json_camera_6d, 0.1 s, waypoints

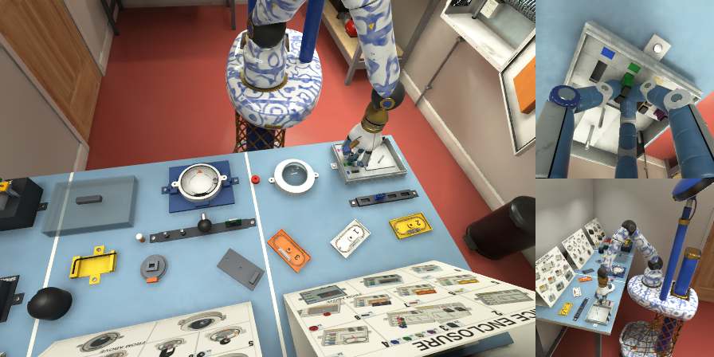R 271 -58 837, -6 56 82, -20 -82 54, 3, tips 0 -12 145, 5 7 143, -4 7 142. Base. Camera 1542, 6 -55 -84
{"arm": {"position": [0.271, -0.058, 0.837], "rotation": [-0.978, 0.132, -0.159, -0.198, -0.816, 0.543], "gripper": 0.003, "thumb": [0.000, -0.012, 0.145], "index": [0.005, 0.007, 0.143], "middle": [-0.004, 0.007, 0.142]}, "base": [0.000, 0.000, 0.000]}

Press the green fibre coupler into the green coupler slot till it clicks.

{"arm": {"position": [0.271, -0.058, 0.837], "rotation": [-0.978, 0.131, -0.161, -0.199, -0.818, 0.540], "gripper": 0.053, "thumb": [0.000, 0.028, 0.109], "index": [-0.033, -0.019, 0.091], "middle": [0.033, -0.019, 0.091]}, "base": [0.000, 0.000, 0.000]}
